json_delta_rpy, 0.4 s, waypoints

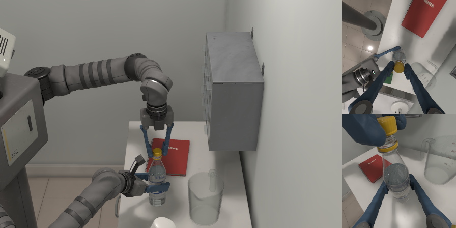R 554 105 89, 37 78 -50, 90 -43 0, 55. L 554 103 225, 0 0 -100, 84 54 0, 29. Camera 1057 -1163 1299, -28 78 -56, 94 34 0

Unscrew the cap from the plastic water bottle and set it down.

{"right": {"position": {"x": 0.7, "y": 0.9, "z": -0.1}, "rotation": {"roll": 0.0, "pitch": 0.0, "yaw": -0.2}, "grip": 0.40}, "left": {"position": {"x": -49.1, "y": 31.4, "z": 18.6}, "rotation": {"roll": 0.0, "pitch": 0.0, "yaw": -0.4}, "grip": 0.00}}
